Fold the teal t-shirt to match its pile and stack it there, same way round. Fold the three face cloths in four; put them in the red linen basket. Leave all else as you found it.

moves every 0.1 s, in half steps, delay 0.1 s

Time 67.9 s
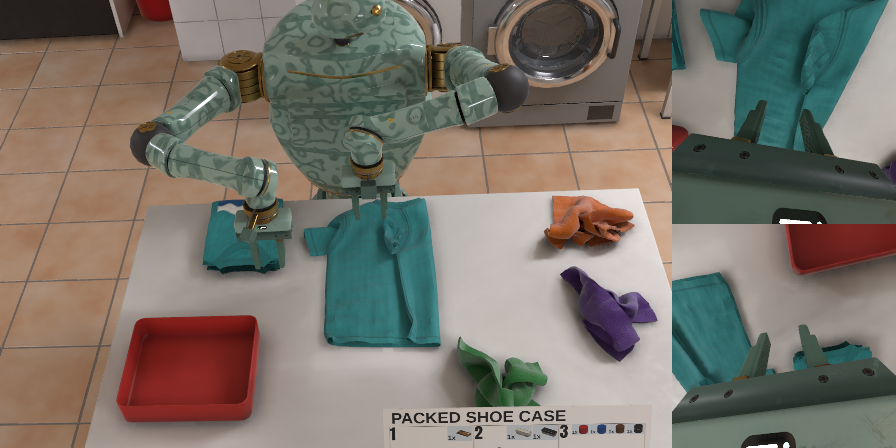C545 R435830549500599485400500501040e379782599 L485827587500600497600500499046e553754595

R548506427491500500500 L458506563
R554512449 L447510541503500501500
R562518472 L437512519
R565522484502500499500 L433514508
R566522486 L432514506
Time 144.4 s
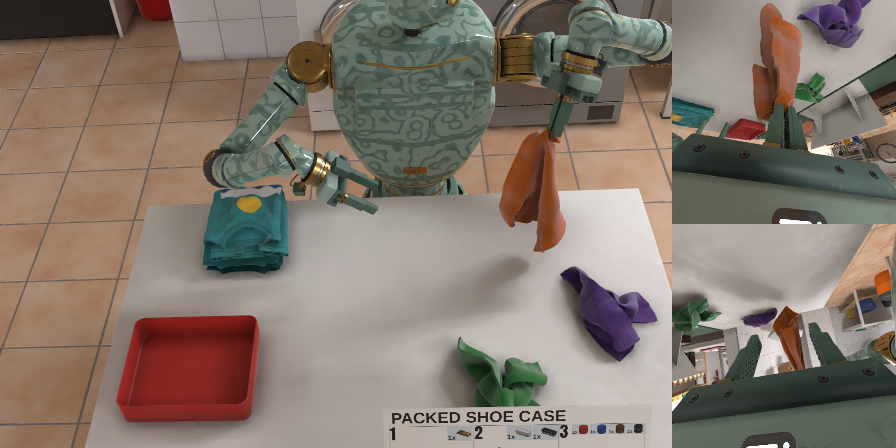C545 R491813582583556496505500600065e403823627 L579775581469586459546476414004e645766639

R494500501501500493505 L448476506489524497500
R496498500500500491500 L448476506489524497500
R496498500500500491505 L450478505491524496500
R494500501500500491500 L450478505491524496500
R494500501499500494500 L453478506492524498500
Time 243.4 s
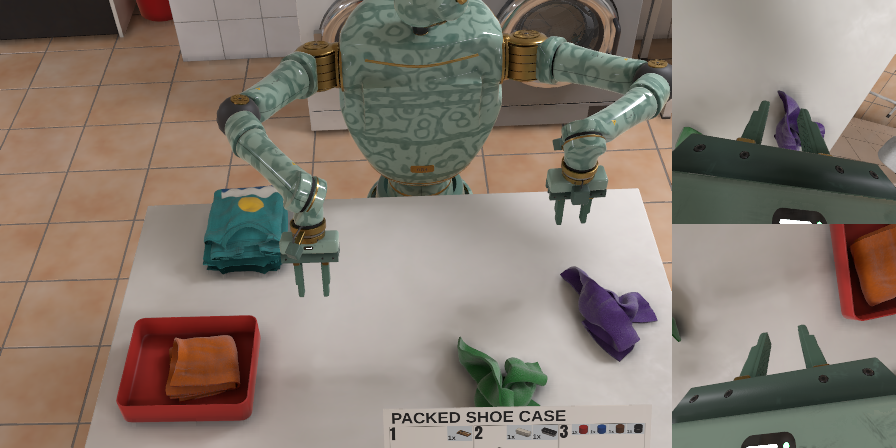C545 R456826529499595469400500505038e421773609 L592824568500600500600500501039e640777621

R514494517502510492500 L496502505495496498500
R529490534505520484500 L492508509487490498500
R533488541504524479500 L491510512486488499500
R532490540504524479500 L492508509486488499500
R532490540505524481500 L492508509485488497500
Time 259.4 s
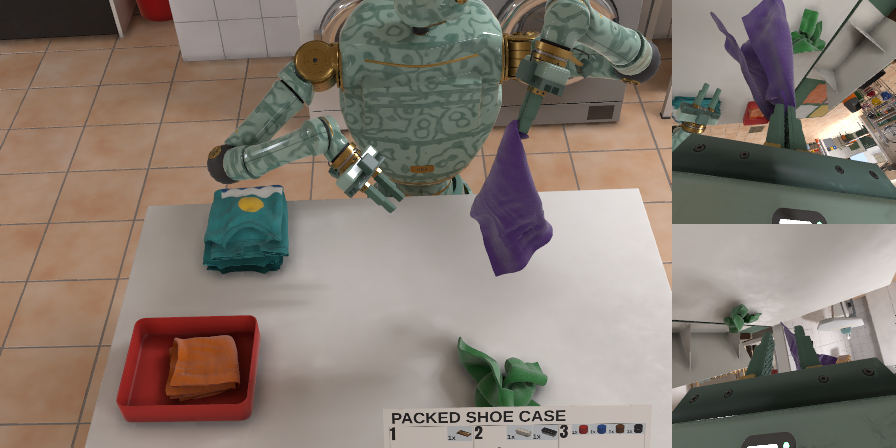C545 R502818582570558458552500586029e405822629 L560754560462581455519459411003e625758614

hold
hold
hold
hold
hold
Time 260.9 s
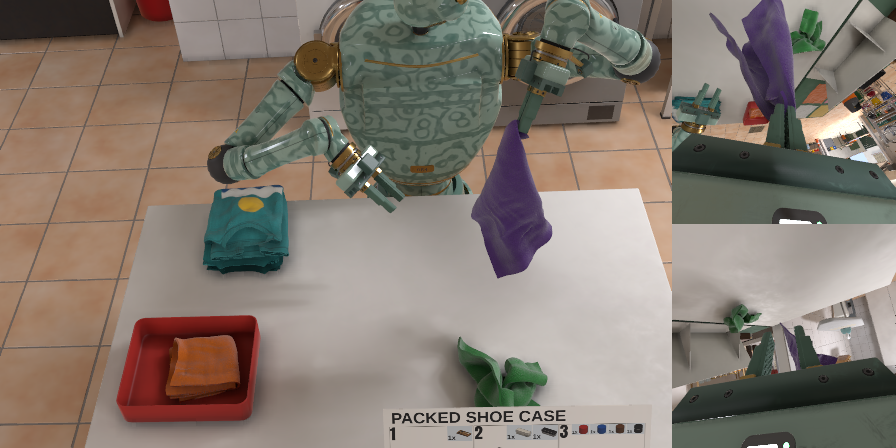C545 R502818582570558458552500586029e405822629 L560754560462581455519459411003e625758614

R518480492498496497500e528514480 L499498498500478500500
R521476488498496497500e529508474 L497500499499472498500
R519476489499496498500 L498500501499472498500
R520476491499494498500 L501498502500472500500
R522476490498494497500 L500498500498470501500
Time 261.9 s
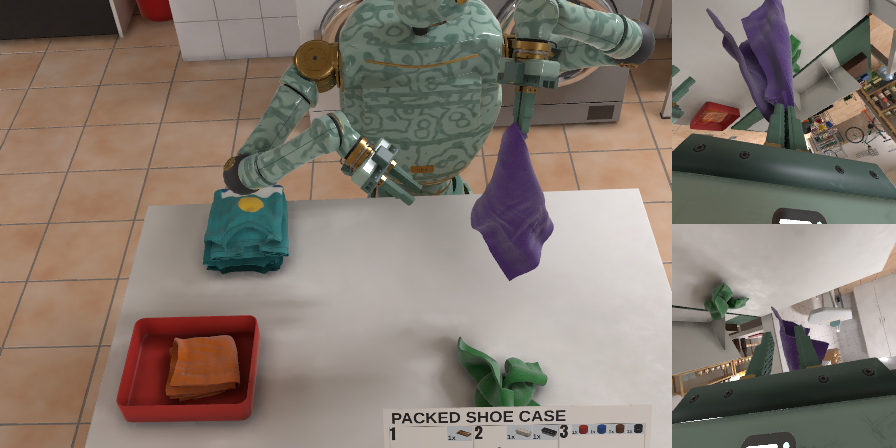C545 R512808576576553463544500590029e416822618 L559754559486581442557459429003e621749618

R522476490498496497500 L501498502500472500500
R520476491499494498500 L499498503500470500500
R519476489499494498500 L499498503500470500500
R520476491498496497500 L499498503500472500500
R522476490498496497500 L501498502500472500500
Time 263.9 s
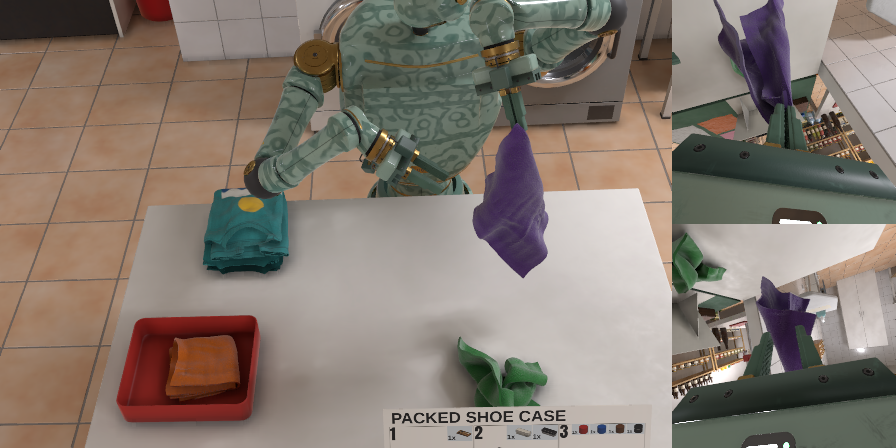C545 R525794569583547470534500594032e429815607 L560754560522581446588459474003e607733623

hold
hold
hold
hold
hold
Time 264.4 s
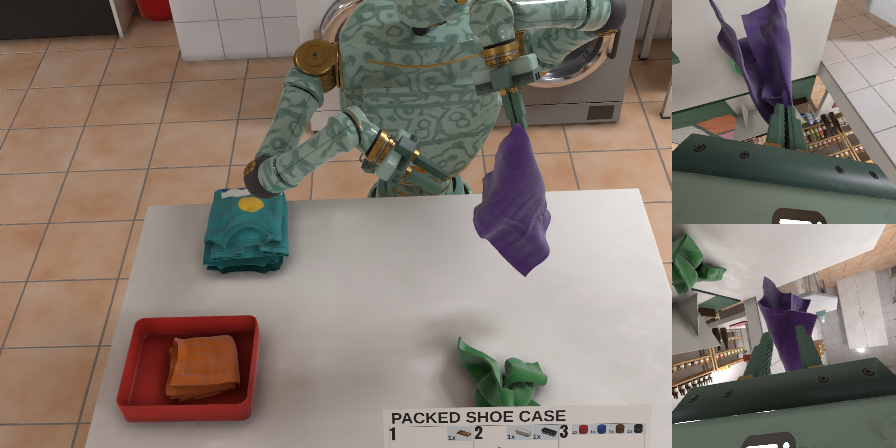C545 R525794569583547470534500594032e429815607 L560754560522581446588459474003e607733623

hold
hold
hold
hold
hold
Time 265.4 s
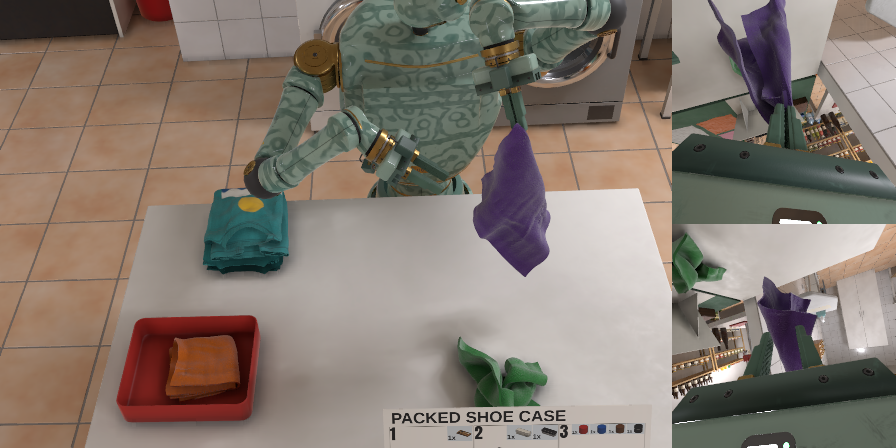C545 R525794569583547470534500594032e429815607 L560754560522581446587459474003e607733623

hold
hold
hold
hold
hold
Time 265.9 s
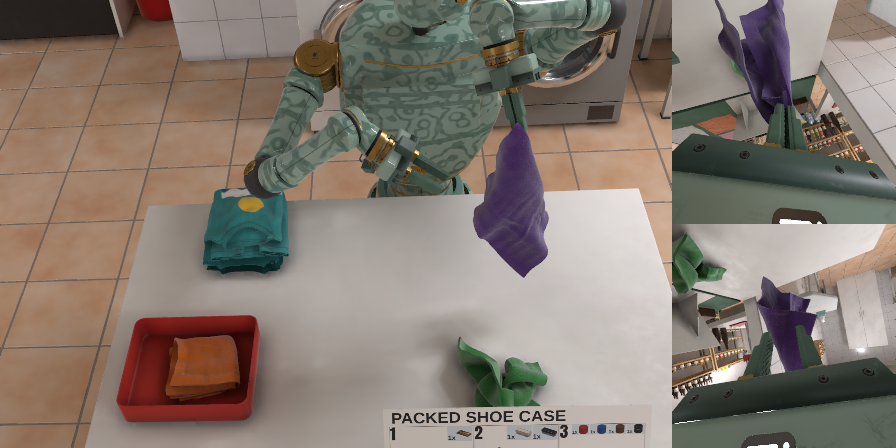C545 R525794569583547470534500594032e429815607 L560754560522581446588459474003e607733623

hold
hold
hold
hold
hold
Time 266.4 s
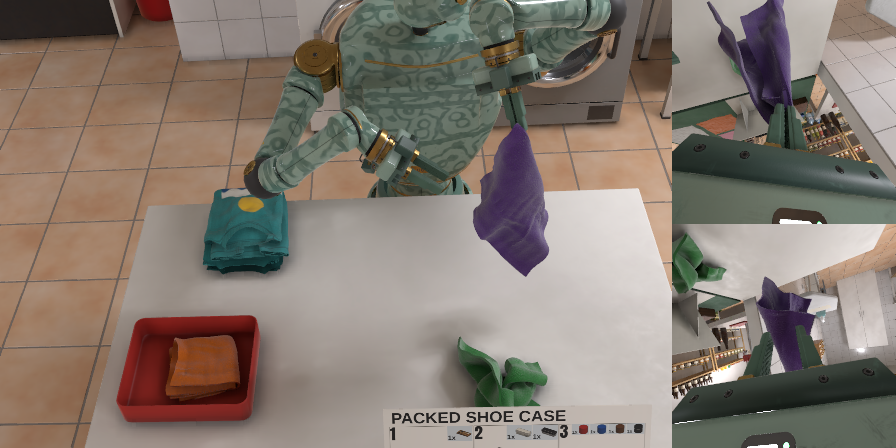C545 R525794569583547470534500594032e429815607 L560754560522581446588459474003e607733623

hold
hold
hold
hold
hold
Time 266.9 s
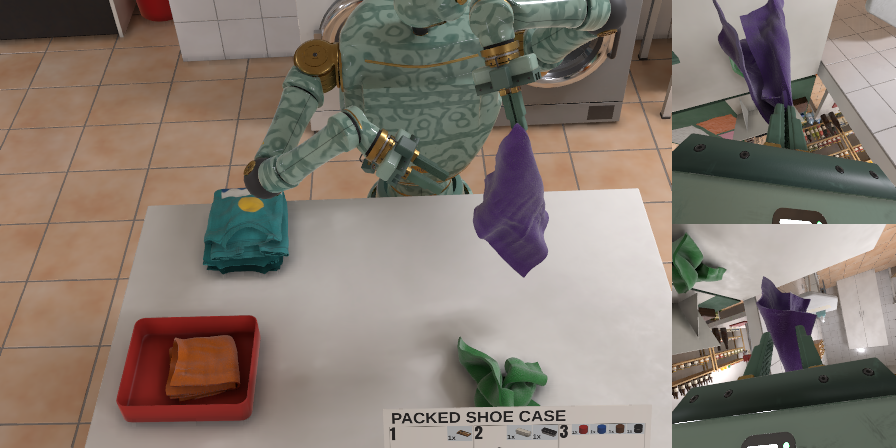C545 R525794569583547470534500594032e429815607 L560754560522581446588459474003e607733623

hold
hold
R503498501 L500500500497488502500
R503498498500502500500 L500502500495476503500
R503500498 L500500500496472505500
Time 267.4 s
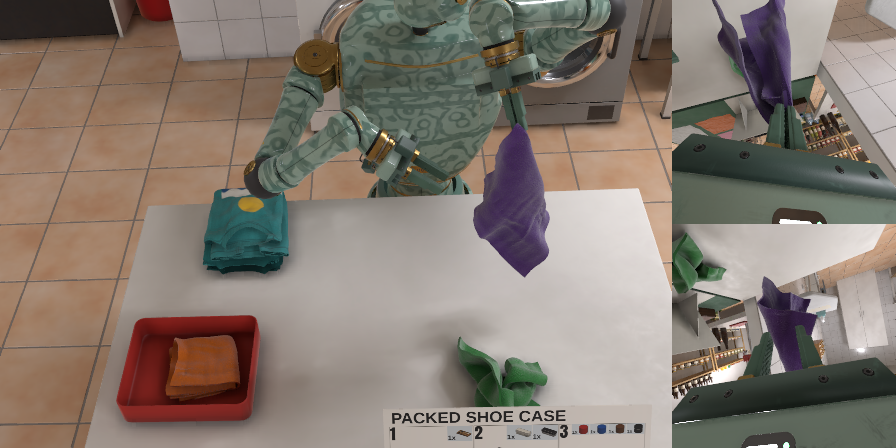C545 R526794569583547470534500594032e429815607 L560755559523581446589459478003e606733623

R502500499501502502500 L501500502494472506500
R503500498501502502500 L501502502494472506500
R503498498501502502500 L501500502496474505500e480494497
R502500499 L501500502496474505500
R503500498500502500500 L500502500496472505500e480496497
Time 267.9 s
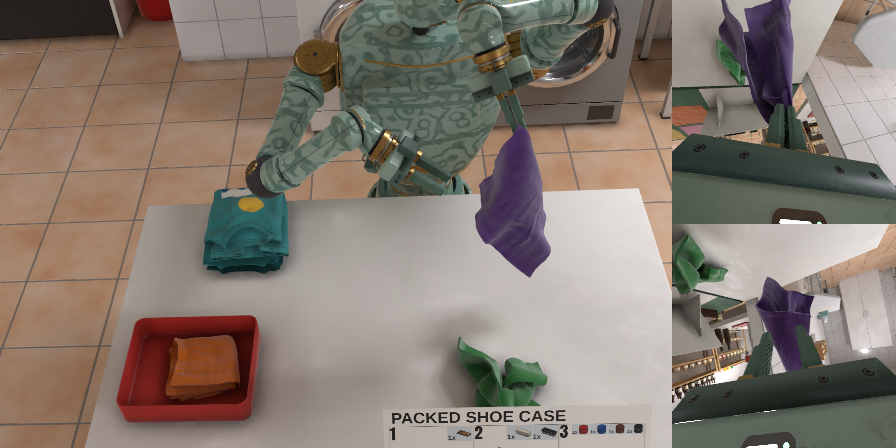C545 R526794568582548468536500593032e430814606 L560755559533580450593463503003e600730625

R503500498500504500500 L501502502496472505500
L501502502496472505500
R502498499501502502500 L499500503494472506500
R503498498 L499500503494474506500
R503500498 L501502502496474505500e478498498
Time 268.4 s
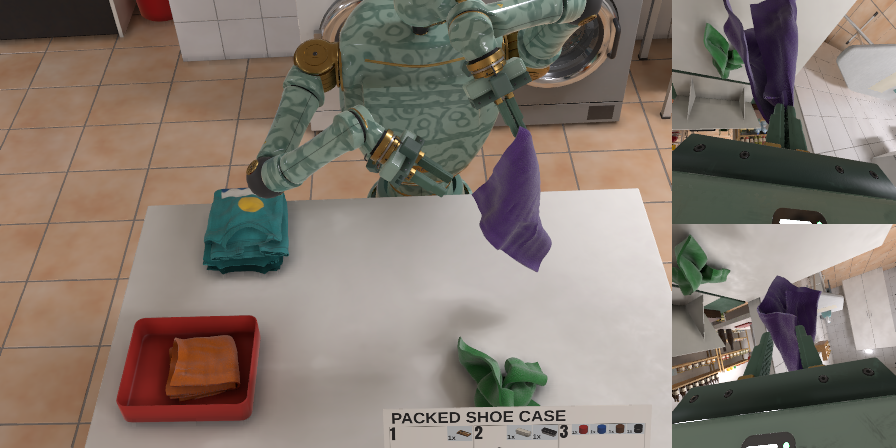C545 R527794567581549467538500592032e431813606 L560756559542580456590469529003e594727625

R503500498498502501500 L500502500496472505500e479504491
R502500496 L498502501496472505500
R503498498501502502500 L499500503496472505500
R502498499501502502500 L499500503494472506500
R502500499500502500500 L499500503494476506500e480500497
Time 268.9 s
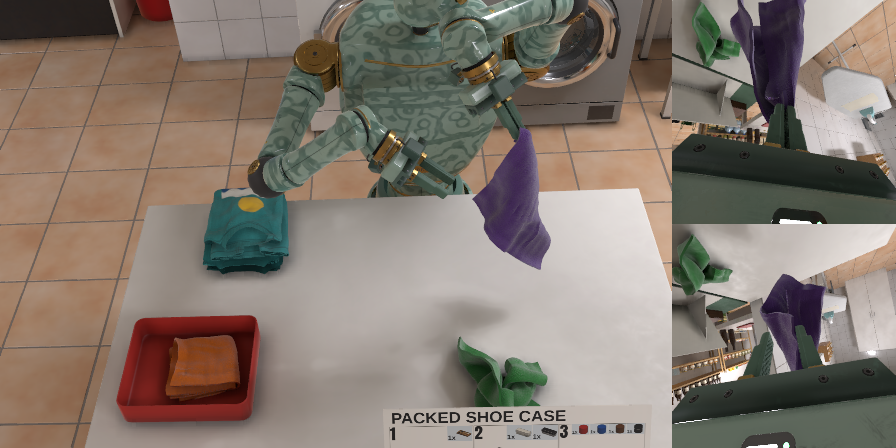C545 R528794566580550466540500592032e432813605 L560757559548580465581474552003e587727625

R502500499500502500500 L499500503498486504500
hold
L501498502500498500500
hold
hold
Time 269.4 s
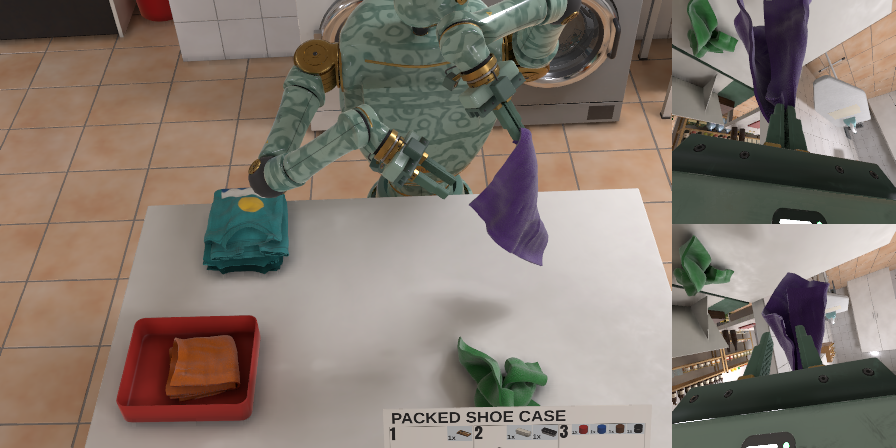C545 R528794566579550465541500591032e432812605 L560757560550581469575478562003e584727625

hold
hold
hold
hold
hold
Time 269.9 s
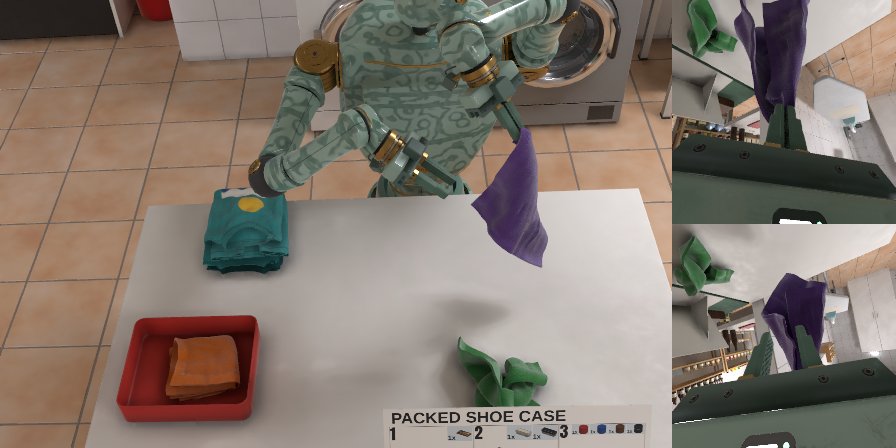C545 R528794566579550465541500591032e432812605 L560757559550581469575478562003e584727625

hold
hold
hold
hold
hold
R511496496
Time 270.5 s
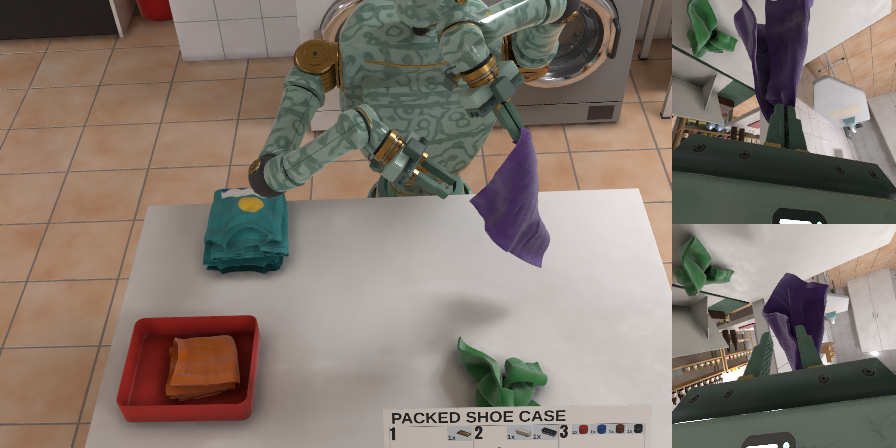C545 R528794566579550465541500591032e432812605 L560757559550581469575478562003e584727625

R525496491
R528496489
R525494488
R525494488
R525494491
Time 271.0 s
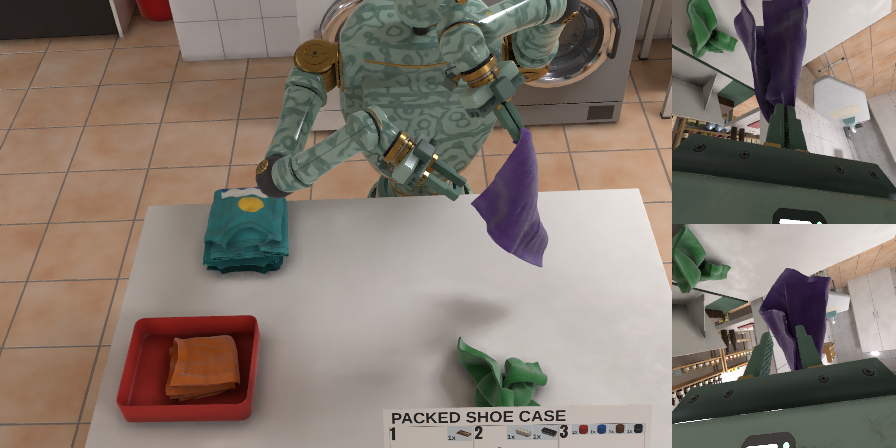C545 R533794563579550465541500591032e437811603 L560757559550581469575478562003e584727625

R515496494
hold
hold
hold
hold
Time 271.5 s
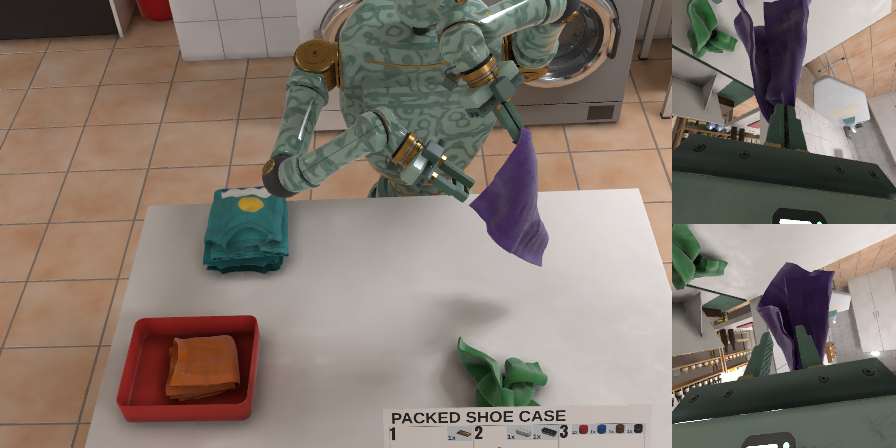C545 R537793561579550465541500591032e441810601 L560757559550581469575478562003e584727625

hold
hold
hold
hold
hold
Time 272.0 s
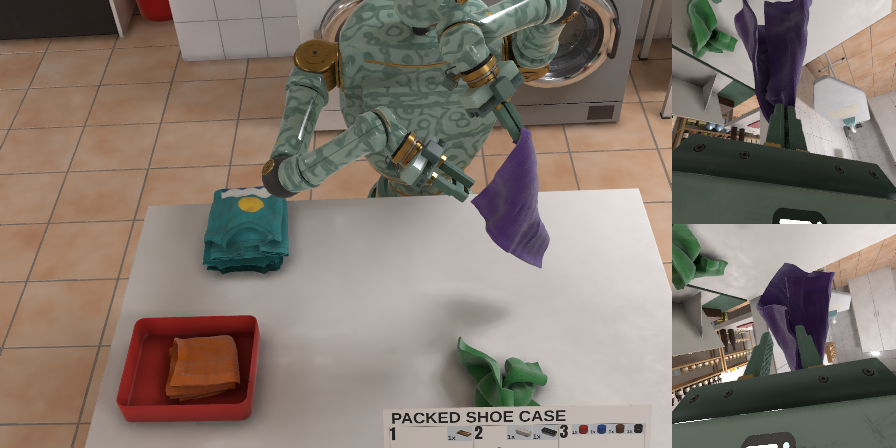C545 R537793561579550465541500591032e440810601 L560757559550581469575478562003e584727625

hold
R512506498
R524512493
R527516491
R527516491
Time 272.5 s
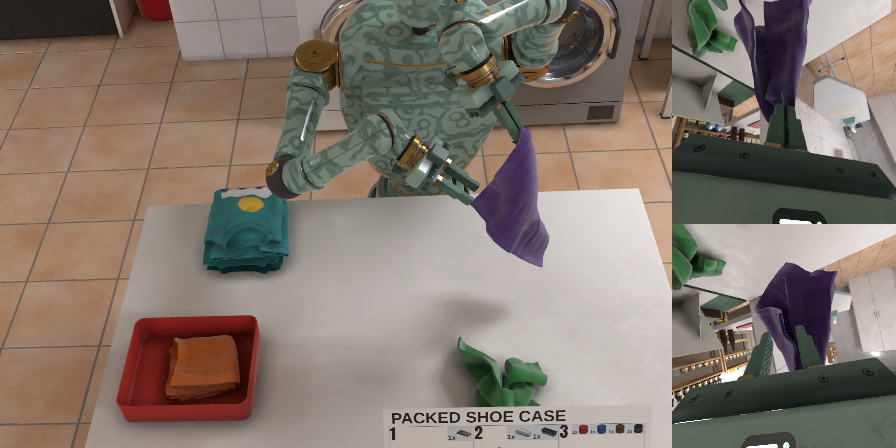C545 R540795560579550465541500591032e443811601 L560757559550581469575478562003e584727625

R526516492
R524514493
R516508496
hold
hold
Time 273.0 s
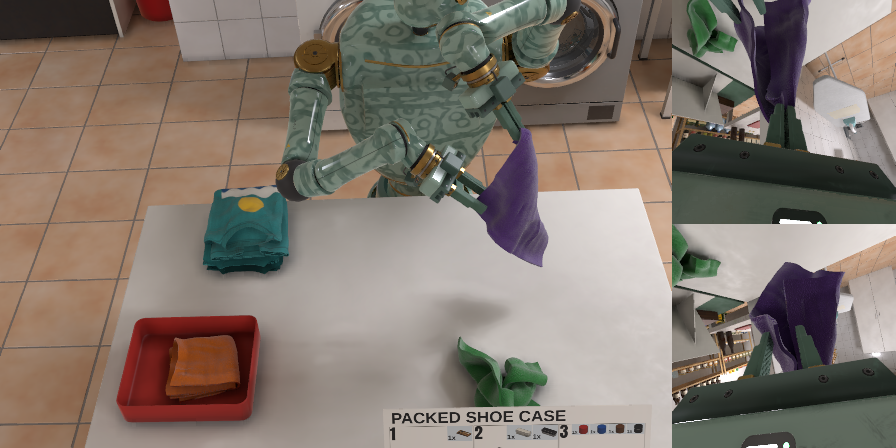C545 R546799558579550465541500591032e448812600 L560757559550581469575478562003e584727625

R498498501500500500492
hold
hold
hold
R499498503500500500492
hold
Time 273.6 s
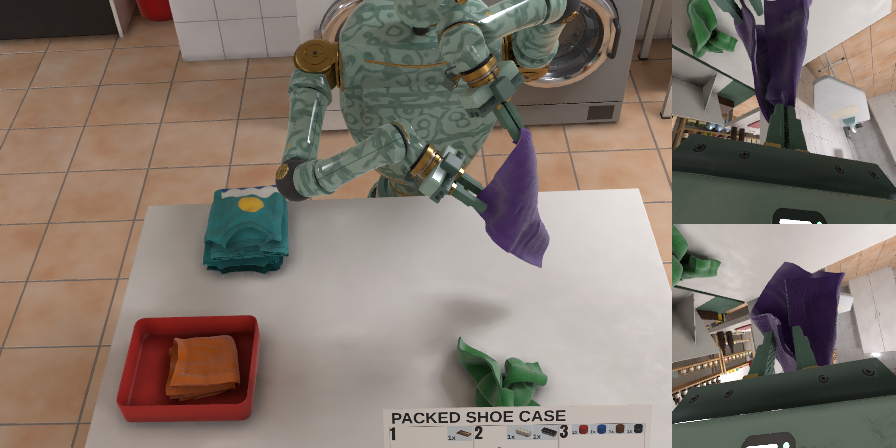C545 R546798558579550465541500591024e448812600 L560757559550581469575478562003e584727625

hold
R501498502500500500493
hold
hold
hold
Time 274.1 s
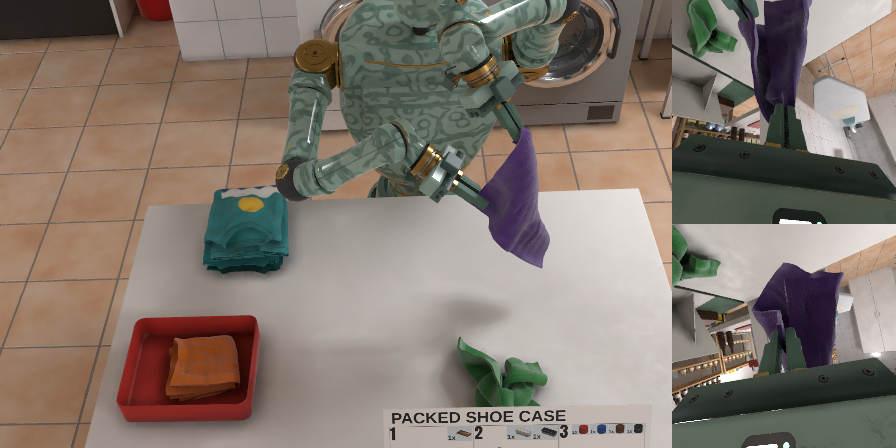C545 R546798558579550465541500591008e448812600 L560757559550581469575478562003e584727625

R500500500500500500495
hold
hold
hold
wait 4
R494498501502500503500 L501502502500512500500
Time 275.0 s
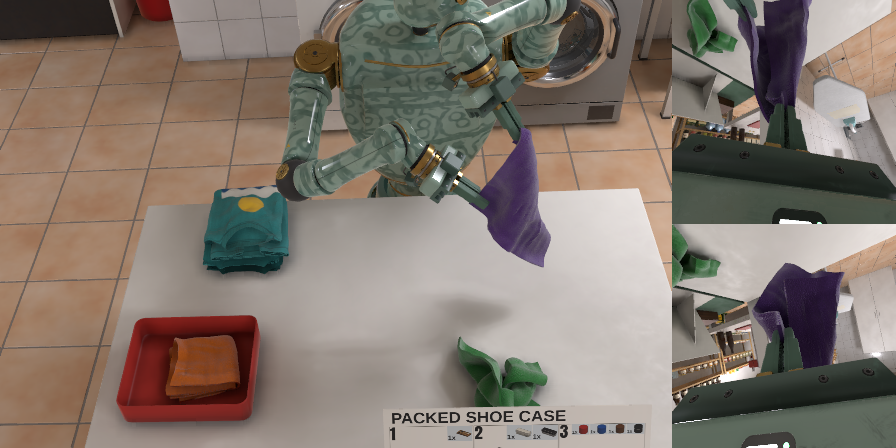C545 R546798558579550465541500591003e448812600 L560757559550581469575478562003e584727625

R488496502501498506500 L502506499503526501500
R487496501502496508500 L503508498504530502500
R488498500502496508500 L502508499504530502500
R487496501504496507500 L500508500505532502500
R487496501504498507500 L501508502505532502500
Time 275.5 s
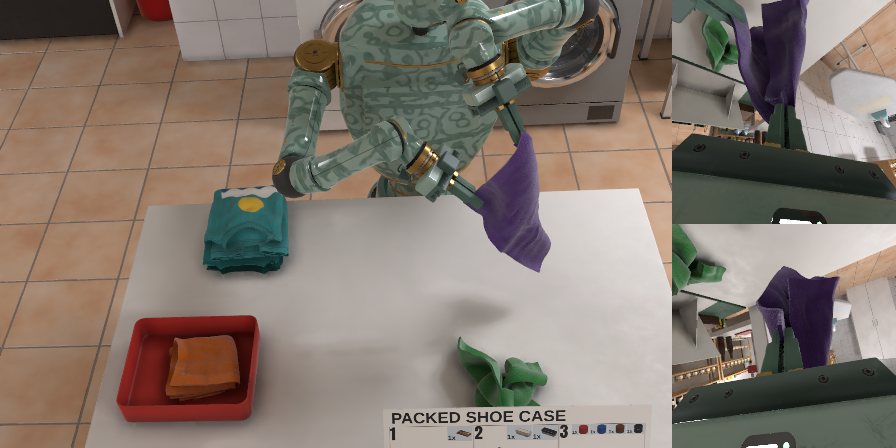C545 R543798558577556468538500592003e446809600 L560759559541582460588477542003e593729623

R487496501502498508500 L503506501504532502500
R487496501502496508500 L502506499504530502500
R487498501502496508500 L500508500505530502500e537528484
R487498501502496508500 L500508500505532502500
R487498501502496508500 L502508499503532501500
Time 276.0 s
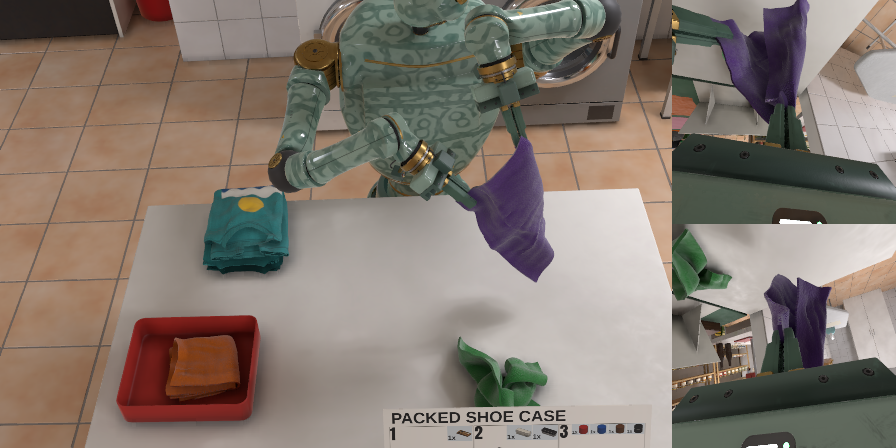C545 R539797557573562472536501593003e445804599 L560761558526585454596477513003e604735620

R487496501502496508500 L501508502503530501500
R487496501504498507500 L499506503505530502500
R486496499504498507500 L501506502505532502500
R487496501502496508500 L501508502504532502500
R487496501502496508500 L501508502504530502500
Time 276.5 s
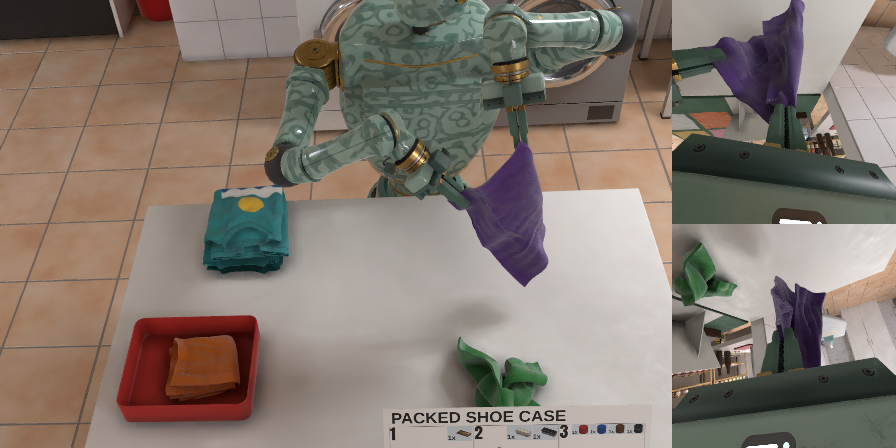C545 R535797557570568476533500594003e443800599 L561764558511587452596478483003e612742617

R487498501502498508500 L499506503504530502500
R484496500503496510500 L498508501504530500500
R479494500502494515500 L497512499506530494500
R474492499501494518500 L495514498507528487500
R471492498500494521500 L493516499507526484500
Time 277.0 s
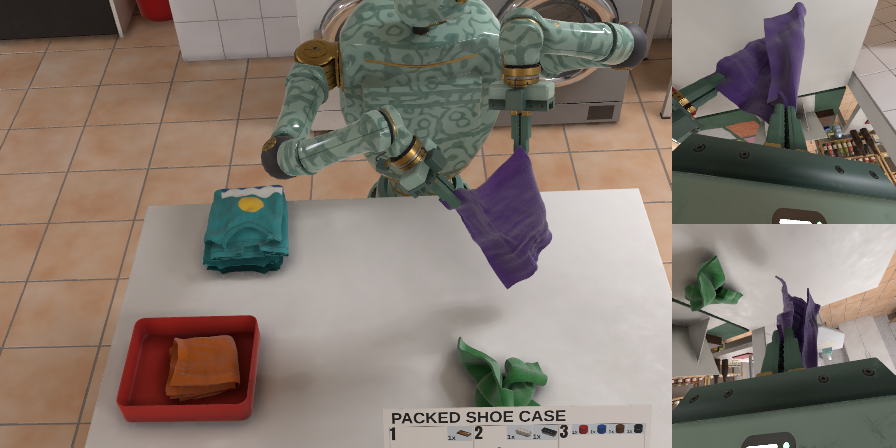C545 R530796557563575480529501596003e442794598 L561767558500589455587478456003e617749615

R469492499498494522500 L493516499507524484500
R469490499498494522500 L495516498507524484500
R471490498501494522500 L495514498506526483500
R470490496501494522500 L494514497506526483500
R470490496500492521500 L495516496507526484500
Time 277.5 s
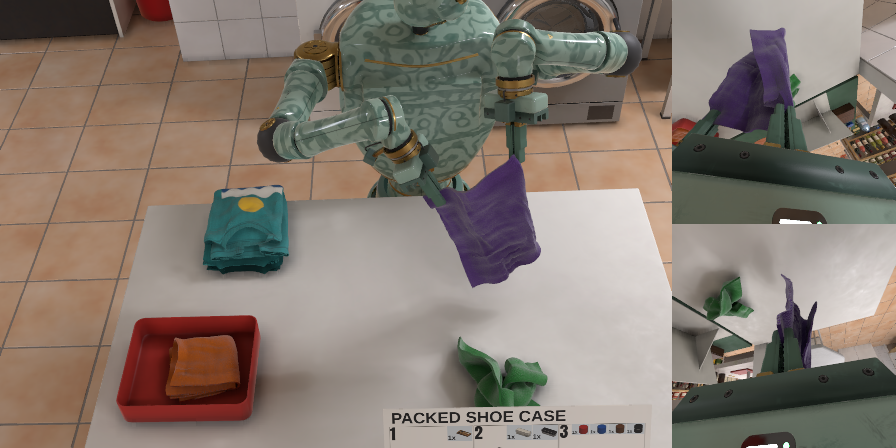C545 R522794556547586483523506597003e442782599 L559771557504592460570469435003e614751611

R469490499500492521500 L495516498507526484500e486516483
R469490499498494522500 L495514498506526485500
R470490496498494522500 L495516498506526485500
R471490498499494523500 L495516498507526484500
R469492497498494524500 L493514495509524483500
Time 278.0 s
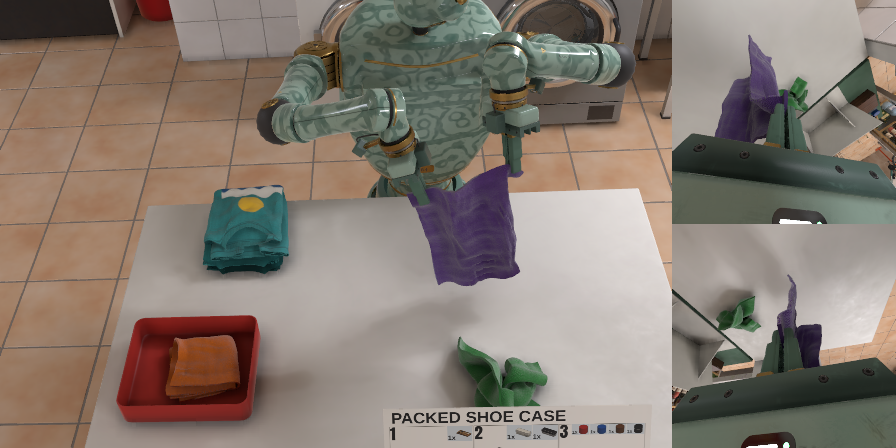C545 R513791555530594486515510598003e443771600 L557776556508593465547465419003e611755607

R466492496496494525500 L490514494510522485500
R466492496496496525500 L488514495510524485500
R467490498495496528500 L490514494510524485500e479494496
R467490498495494528500 L490514494511522487500
R465490499497494527500 L490514494511522487500
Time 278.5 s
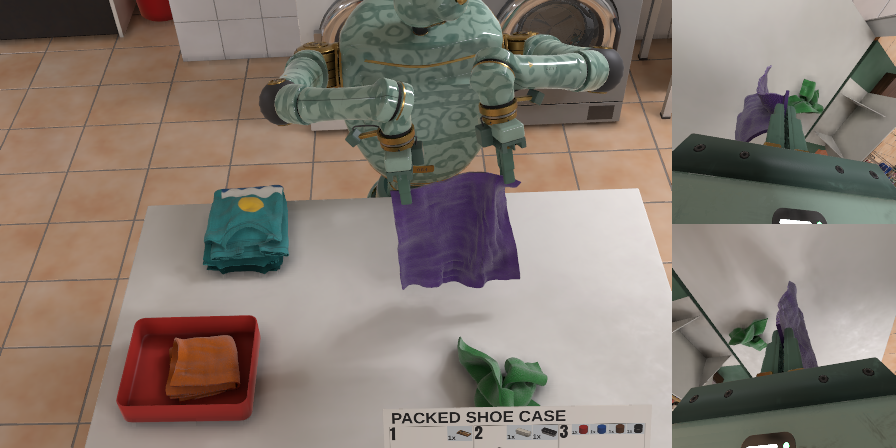C545 R504789554507598484507515599003e446761603 L555780554515595472523469408003e604755605

R466492496497496527500 L490516494510524485500e476496495
R466492496494496526500 L490514494510524485500e475494496
R466490496494494526500 L490512494511524487500e474498494
R469488497496494525500 L488512495511522487500e476496498
R481492499497498515500 L494508497e483494498
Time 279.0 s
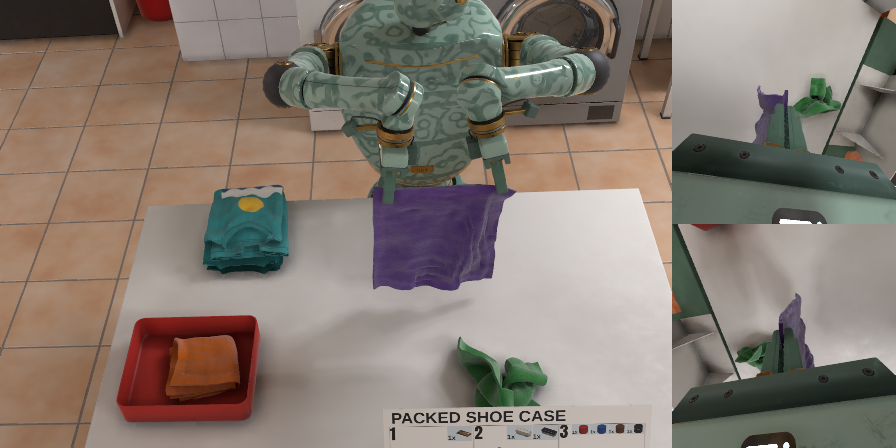C545 R494787552484597480498520598003e448753607 L552785552522595478498478402003e597754603

R494498501498500505500 L498502501501504497500
L501498502
hold
R498498501
hold
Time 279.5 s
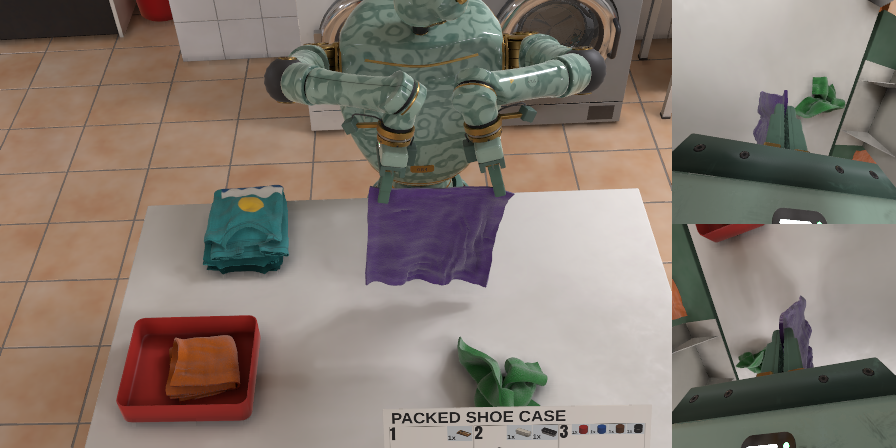C545 R493787552479596480497520598003e449751607 L551785552523595479494480402003e595753603

hold
hold
hold
hold
hold
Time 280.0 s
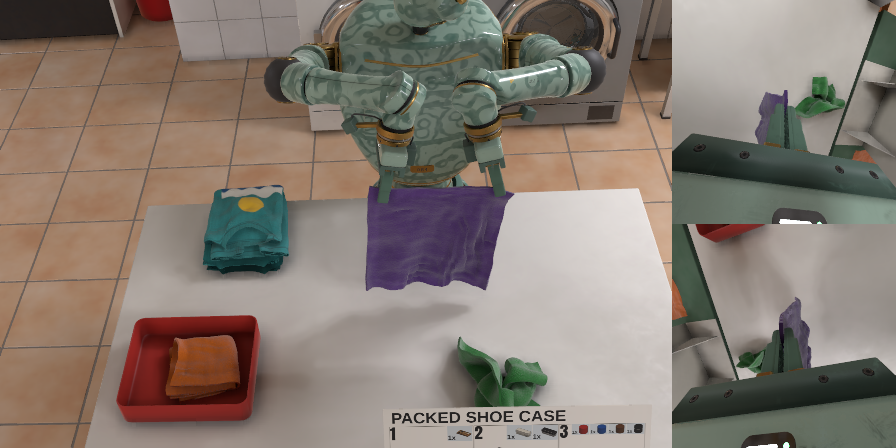C545 R493786552479596480497520598003e449751608 L551785552523595479494479402003e595753603

hold
hold
hold
hold
hold
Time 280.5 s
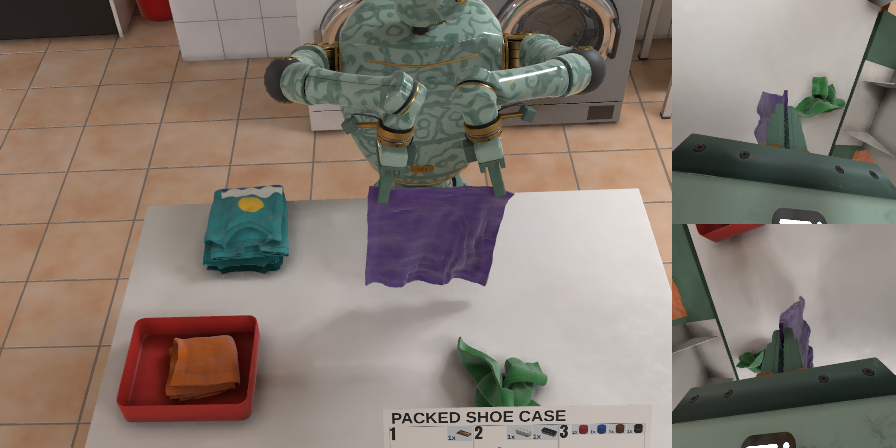C545 R493786552479596480497520598003e449751608 L551785552523595479494479402003e595753603

hold
hold
hold
hold
hold
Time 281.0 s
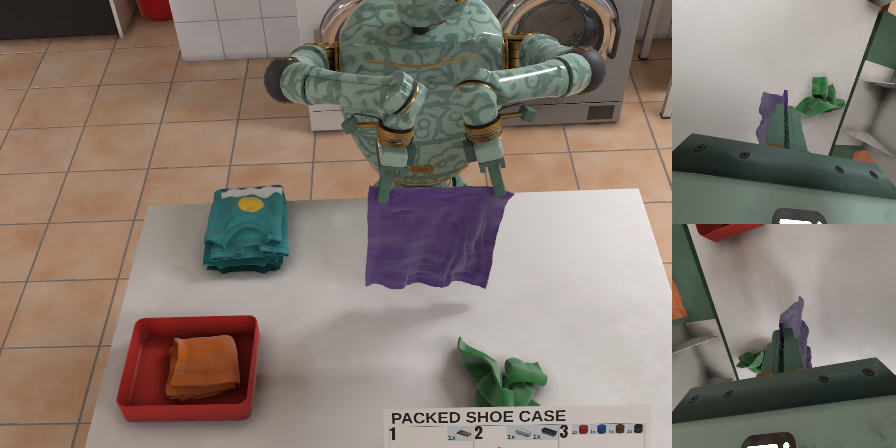C545 R493786552479596480497520598003e449751608 L551785552523595479494479402003e595753603

hold
hold
hold
hold
hold
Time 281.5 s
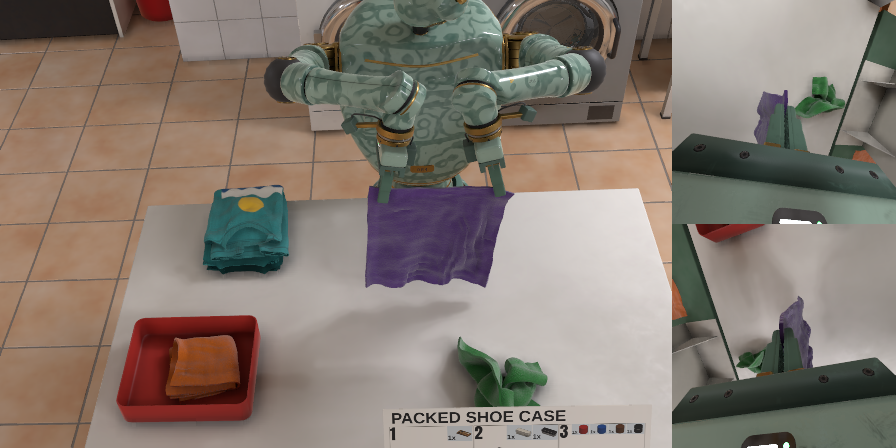C545 R493786552479596480497520598003e449751608 L551785552523595479494479402003e595753603

hold
hold
hold
hold
hold
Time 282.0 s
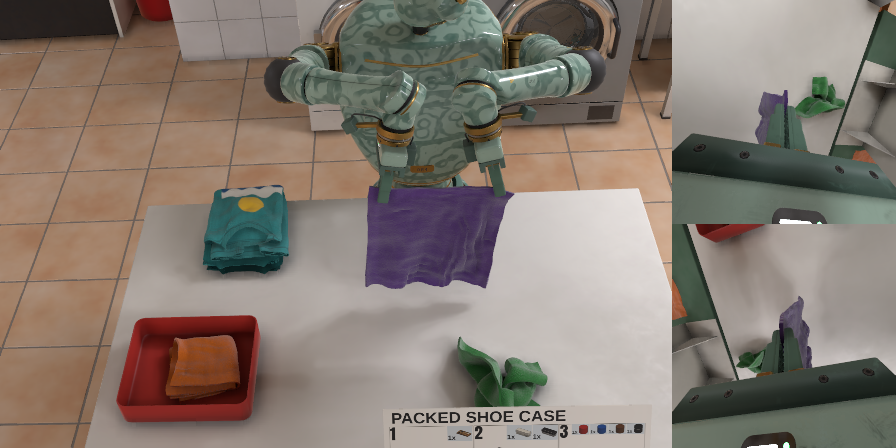C545 R493786552479596480497520598003e449751608 L551785552523595479494479402003e595753603

hold
hold
hold
hold
hold
R499506487498498501500 L501504486497500499500
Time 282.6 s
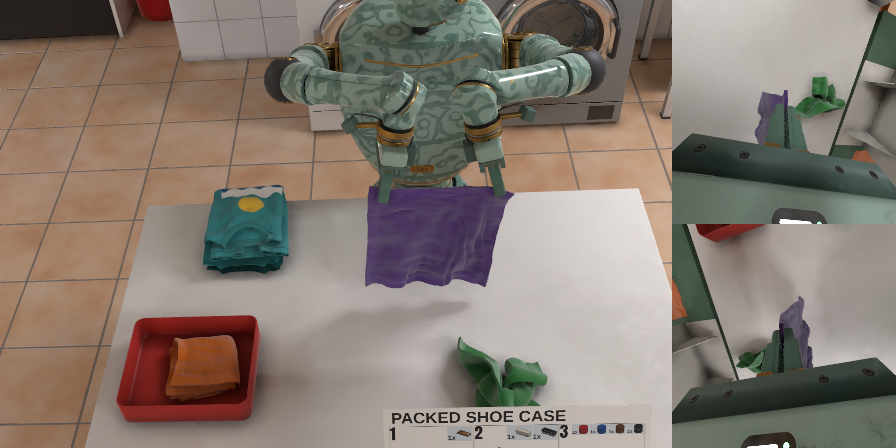C545 R493786552479596480497520598003e449751608 L551785552523595479494479402003e595753603

R499514470496498500500 L502508471496502500500
R499520462494500501500 L502512462496502500500
R499518462494500501500 L502512462496502500500
R500516463496498500500 L501510465495502498500
R501516465496498500500 L503508464495502498500
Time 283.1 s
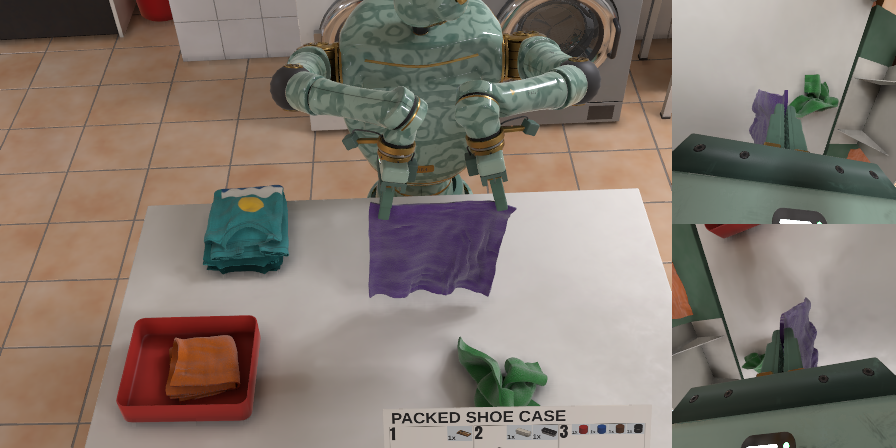C545 R493791544479595477496523597003e452754605 L551788543523594475493476403003e593758600

R500518463494498501500 L502510462496502500500
R498518469494498501500 L500512468496500500500
R498516492 L501514493496500500500
R498514517497500499500 L502514520
R500514532 L503516533
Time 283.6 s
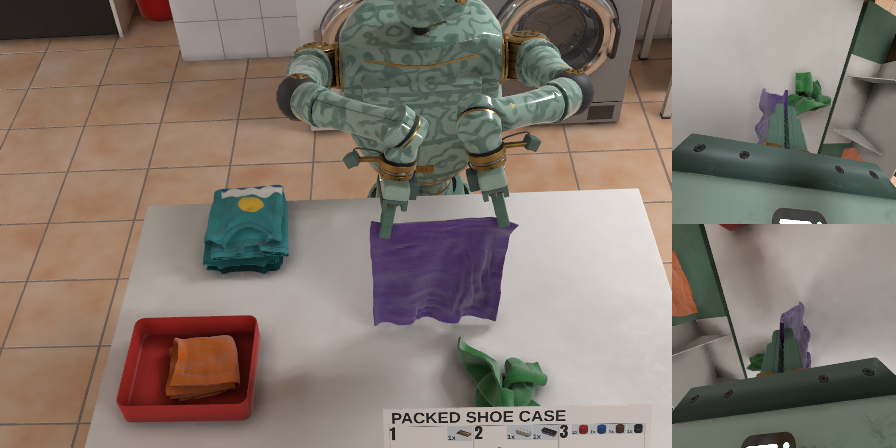C545 R493796538479594473495526596003e455758603 L551792537523593472492473404003e590763598

R499516535 L501516534
R497518531 L500518532
R497518531 L501518534
R497520536 L503522537
R498522540 L502524540
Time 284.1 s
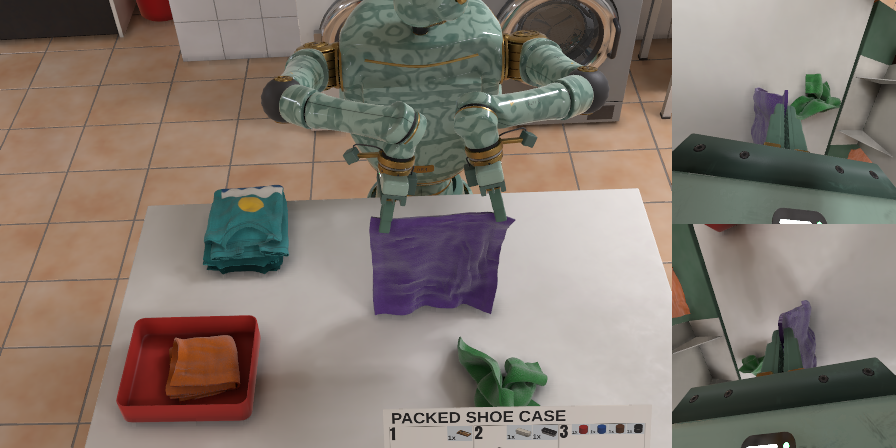C545 R493801546479594473495527596003e447759603 L551797546523593471492473404003e597763599

R498524540 L502524540
R498524540 L502524540
R498522540 L502524540e520510503
R498522540 L500526541
R498526538 L502528540
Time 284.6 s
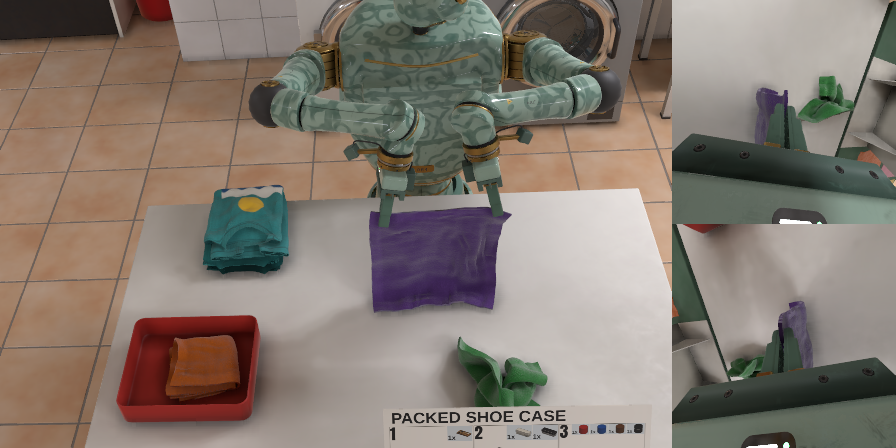C545 R493807557480594473495527596003e440762604 L551803556522593471492472404003e604764600

R498528538 L501528538
R498528538 L501528538
R497528536 L501528538
R497528536 L501528538502500499500
R497528536 L503528537
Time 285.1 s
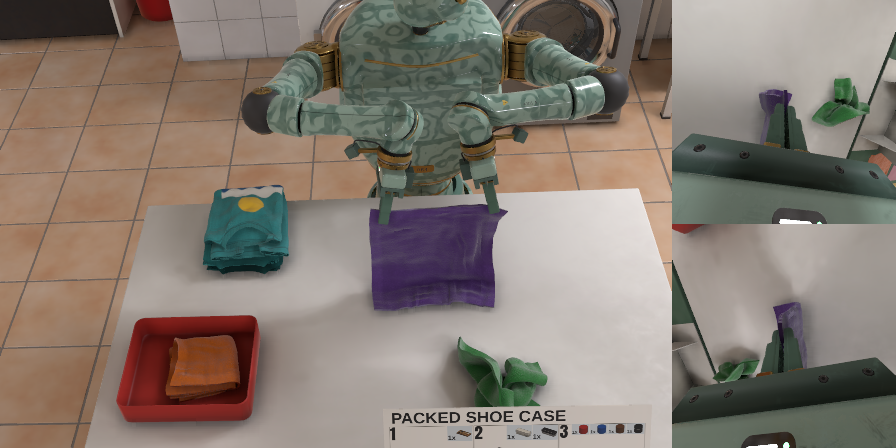C545 R493815566480594473495527596003e436766604 L551811566522593471492472404003e608766601

R497528536 L501528538
R497528536 L502530540
R497528536 L503530537
R499528535 L502530536502500499500
R498530533503500501500 L502530536503498498500
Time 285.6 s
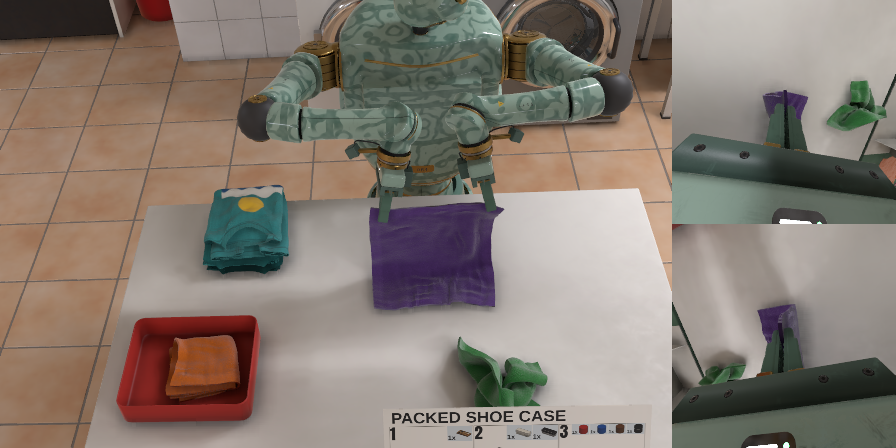C545 R493823575480594473495527596003e433771604 L551819576522593472492473404003e610767602

R498532533 L502532536504498500500
R498530533503502501500 L502532536
R496530534 L504530535502500499500e500518496
R496530534503500501500 L502530536503500498500
R497530531503500501500 L501528534504500500500
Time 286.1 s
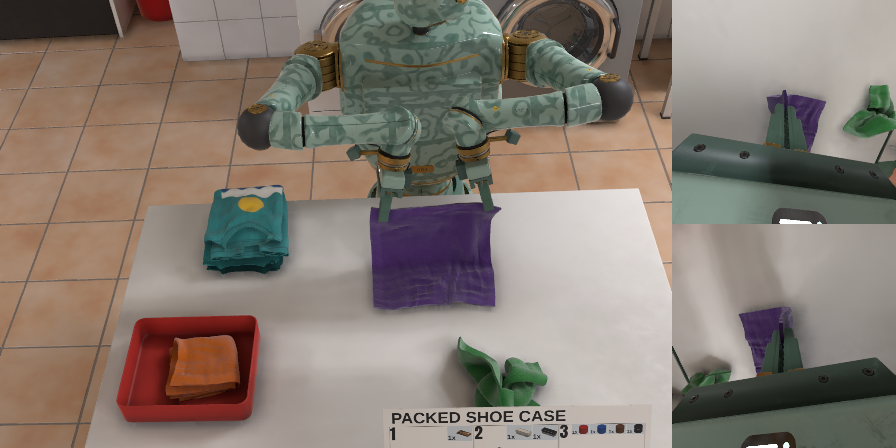C545 R493831584480595475496525597003e432776603 L551827585523594474493475404003e611770601

R497518520 L503518521
R499506510
hold
L501500502
R497500499501500502500 L500500500
R496498493507502501500 L500498488506498499500
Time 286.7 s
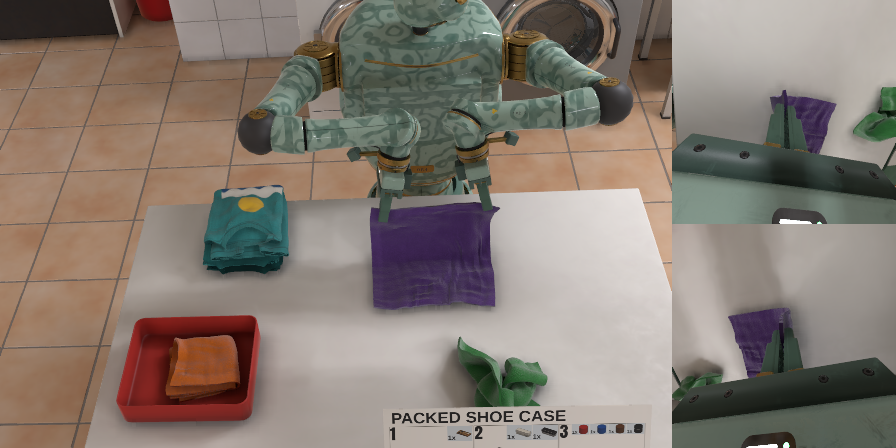C545 R493834587480595476496524597003e432778602 L551831588523594475493476403003e611772601

R496494484512502500500 L501496477511498499500
R497494479513502499500 L499496470513498499500
R497494479513502499500 L498494469513496499500
R495494480513502502500 L499494470513496499500
R496496477513502502500 L499496470513498499500
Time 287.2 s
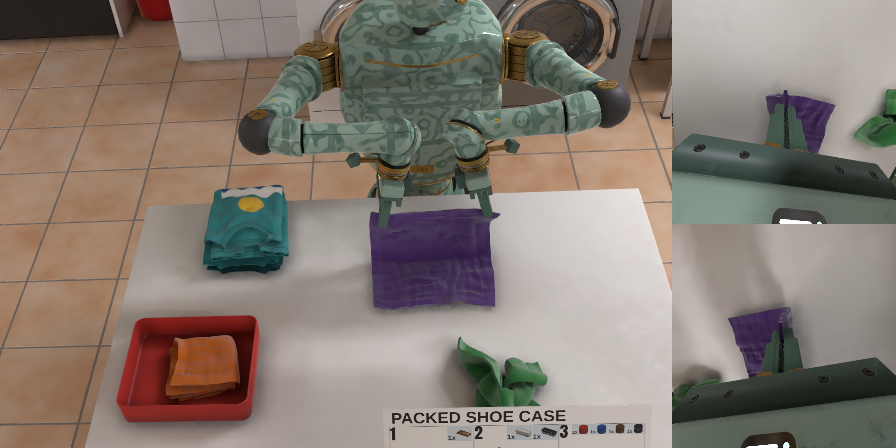C545 R492833583480597485498514599003e432778602 L551830582524596485496485401003e609773600

R496504477512504500500 L499504470512498500500
R497514474511502499500 L500514468510498501500
R497518474511502499500 L500520468510498501500
R497518474511502499500 L500520468510498501500
R497516474511502499500 L498518469510498501500
